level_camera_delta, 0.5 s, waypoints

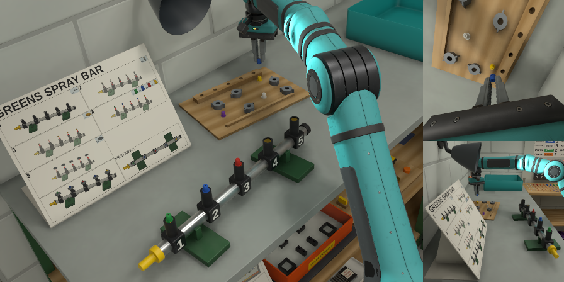R 79 694 1308, 0 100 0, -93 0 38, 11. Base. Camera 782, -6 61 79, 99 10 0

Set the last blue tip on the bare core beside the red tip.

R493462282500500500498 B500500500
